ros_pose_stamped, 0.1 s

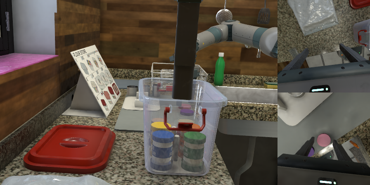R 453 -374 39, 0 0 -100, -63 -78 0, 76. L 481 555 310, 0 0 -100, 0 -100 0, 128. Base. Camera 485 1005 392, 13 -96 -23, -99 -14 4
right_pose: {position: {x: 0.4529, y: -0.3739, z: 0.0388}, orientation: {x: 0.942, y: -0.335, z: -0.001, w: 0.001}}
right_gripper: {position: 0.0763}
left_pose: {position: {x: 0.4805, y: 0.5550, z: 0.3101}, orientation: {x: 1.000, y: 0.000, z: -0.001, w: 0.001}}
left_gripper: {position: 0.1280}
base: {forward: 0.0000, left: 0.0000, turn_left: 0.000}

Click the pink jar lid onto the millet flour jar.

right_pose: {position: {x: 0.4527, y: -0.3745, z: 0.0220}, orientation: {x: 0.942, y: -0.335, z: 0.000, w: 0.001}}
left_pose: {position: {x: 0.4804, y: 0.5552, z: 0.3101}, orientation: {x: 1.000, y: 0.000, z: -0.001, w: 0.001}}
base: {forward: 0.0000, left: 0.0002, turn_left: 0.000}
